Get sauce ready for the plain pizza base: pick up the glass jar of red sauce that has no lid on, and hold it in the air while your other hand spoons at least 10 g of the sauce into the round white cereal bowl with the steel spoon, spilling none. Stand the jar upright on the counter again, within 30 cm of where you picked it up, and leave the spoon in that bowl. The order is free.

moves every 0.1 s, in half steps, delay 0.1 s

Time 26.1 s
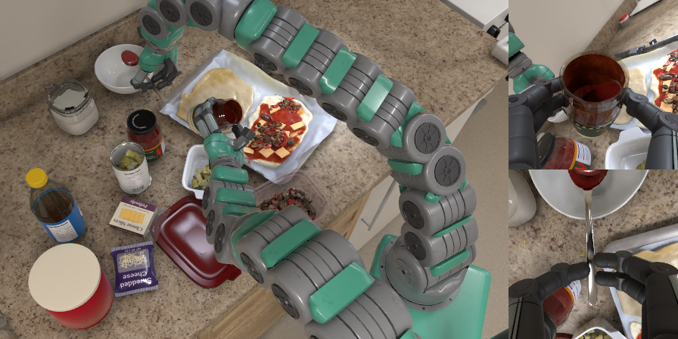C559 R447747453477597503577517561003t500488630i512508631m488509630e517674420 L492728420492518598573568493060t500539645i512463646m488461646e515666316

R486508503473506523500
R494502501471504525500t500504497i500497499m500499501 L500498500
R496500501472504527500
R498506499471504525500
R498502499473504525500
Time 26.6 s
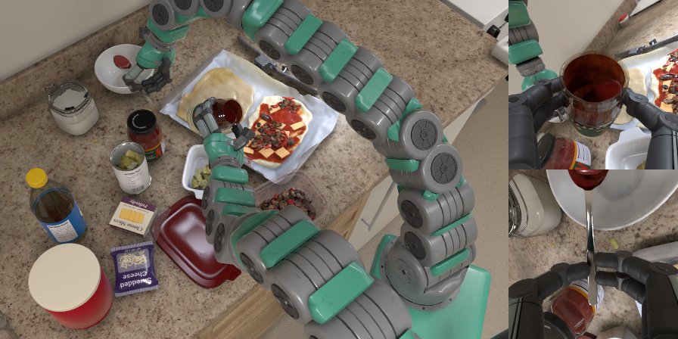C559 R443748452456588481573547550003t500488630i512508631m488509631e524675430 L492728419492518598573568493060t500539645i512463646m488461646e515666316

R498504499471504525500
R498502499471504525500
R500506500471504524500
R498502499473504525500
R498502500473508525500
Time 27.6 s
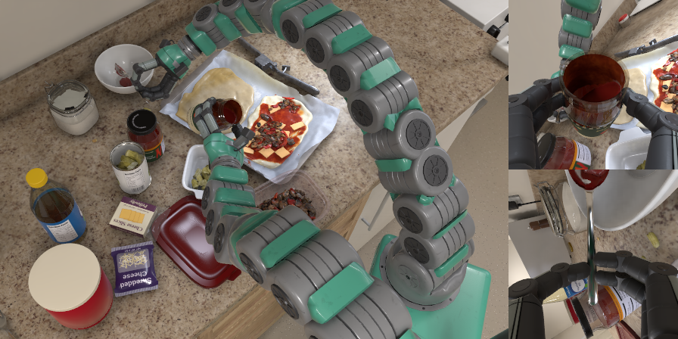C559 R441749451421541454544590505003t500488630i512508631m488509631e537689448 L492728419492518598573568493060t500539645i512463646m488461646e515666316

R498500500477508522500
R498500499478506520500
R498500500481506515500
R498502500486504512500i500496497m500498499
R498502500490502509500
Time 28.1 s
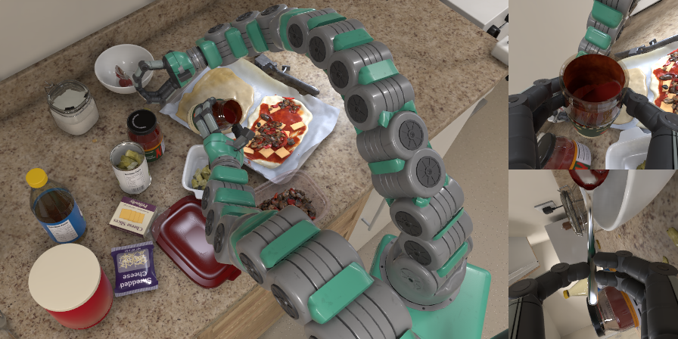C559 R440748451413517454527595483003t500488630i512508631m488509631e540699452 L492728419492518598573568493060t500539645i512463646m488461646e515666316

R500502502493502506500
R500500502
hold
hold
hold
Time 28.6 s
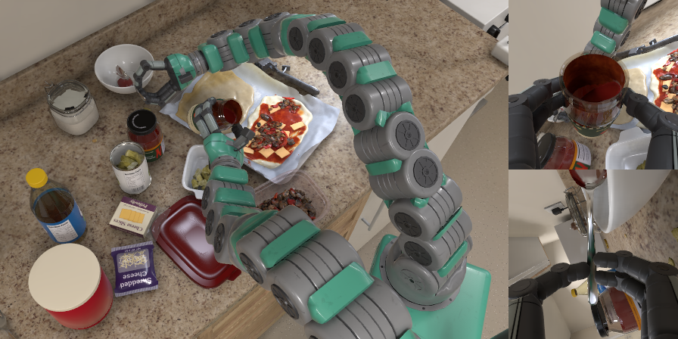C559 R440748452412512454523595479003t500488630i512508631m488509631e541701453 L492728419492518598573568493060t500539645i512463646m488461646e515666316

hold
hold
hold
hold
hold
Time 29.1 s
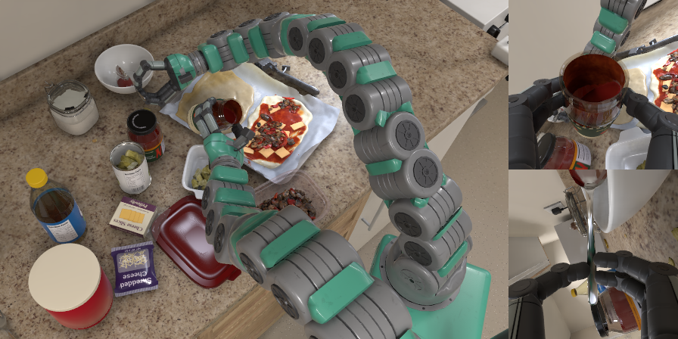C559 R440748451412512454524595479003t500488630i512508631m488509631e541701453 L492728419492518598573568493060t500539645i512463646m488461646e515666316

R500500500502500500500
R503496497505498497500
R505490497511496493500
R507484496518496489500
R511482495523494486500
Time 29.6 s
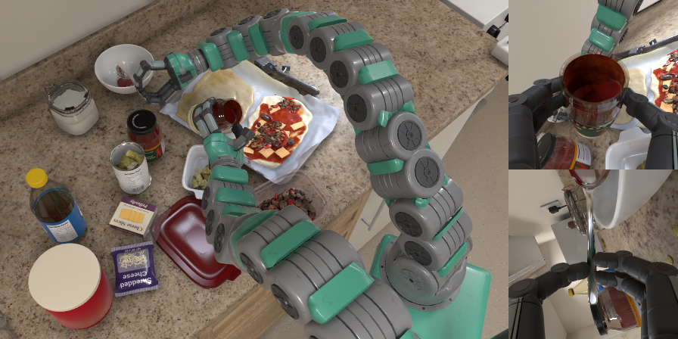C559 R440747451413518453527595485003t500488630i512508631m488509631e541696451 L492728419492518598573568493060t500539645i512463646m488461646e515666316

R515478492527490483500
R521474493530490480500
R532472494530488480500
R547474497528486481500
R566474503528486481500
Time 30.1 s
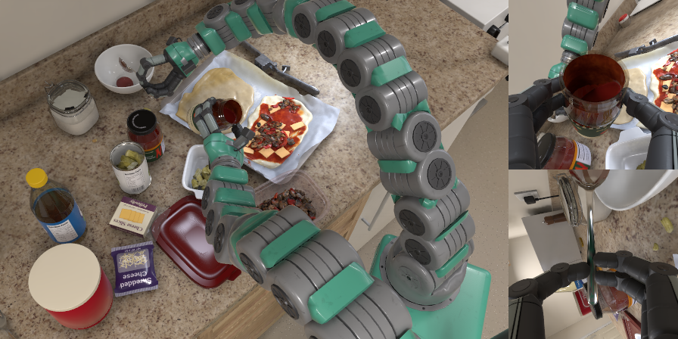C559 R447741450423543454543590513003t500488630i512508631m488509631e543678444 L492728419492518598573568493060t500539645i512463646m488461646e515666316

R580472506528484481500
R586474506526482481500
R588472506526482479500
R589472503526482479500e524444461
R590474505526482479500
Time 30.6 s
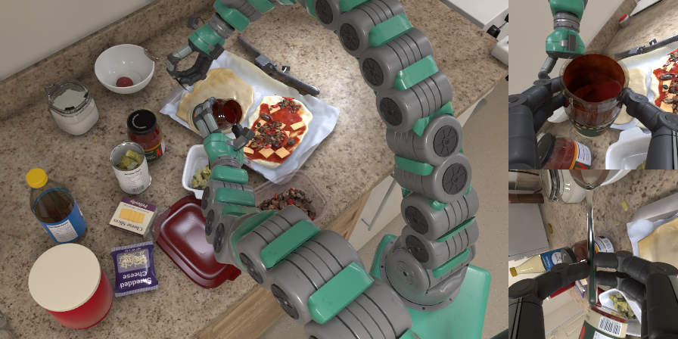C559 R469734451439567458553574541003t500488630i512508631m488509631e551661435 L492728419492518598573568493060t500539645i512463646m488461646e515666316

R592474505526482479500
R592472498524482480500
R595474494524482480500
R599474484523482478500
R601476474520484479500
